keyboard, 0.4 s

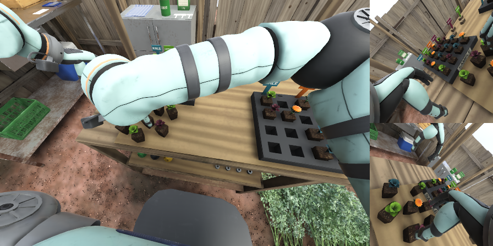R -117 289 220, 0 100 2, -19 -2 98, 64, tips 13 1 105, 17 77 105, 3 78 106. L -278 253 327, 0 100 0, -42 0 -91, 63, tips 12 -2 104, 18 -78 106, 3 -77 105. Base. Head 10 46. Camera 417, -3 85 53, 100 4 0

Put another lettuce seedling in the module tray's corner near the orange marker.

R> a52 f20 s26 k1 q4
